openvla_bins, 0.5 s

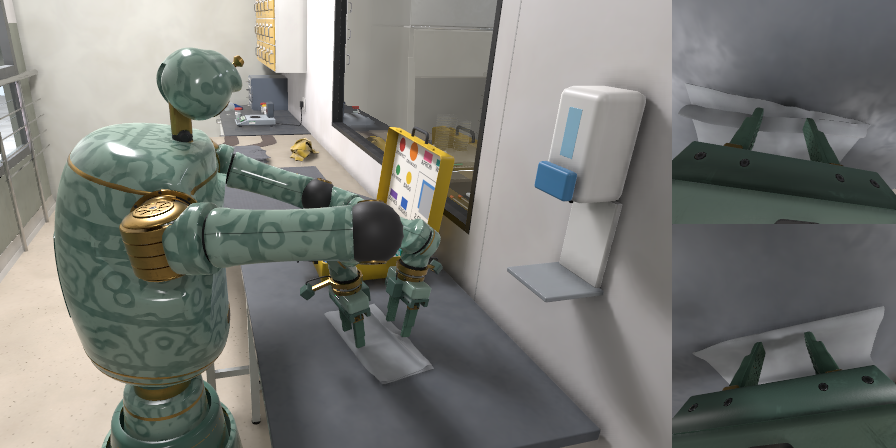R 38 241 1078, 12 89 44, -41 -36 84, 56. L 143 229 1122, -17 93 32, 41 36 -84, 56. Base. Camera 663, 3 -92 -38

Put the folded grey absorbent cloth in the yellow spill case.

128 138 132 128 128 128 130 122 139 130 128 128 128 131 128 128 128
